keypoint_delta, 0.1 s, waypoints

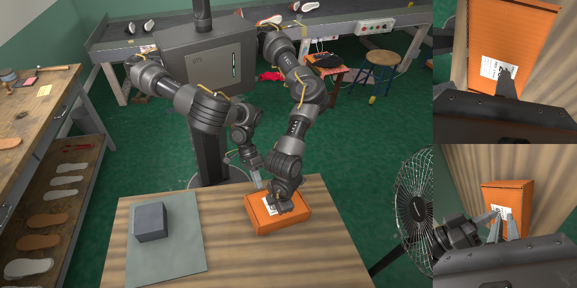R 100 785 531, 26 79 -55, -34 61 72, 11. L 155 826 457, -4 99 16, 28 16 -95, 0. Base. Camera 919, -6 72 69, 100 8 0

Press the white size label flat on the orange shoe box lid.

R455466478513495493487524538 L493502524502501489502503490 B500500500
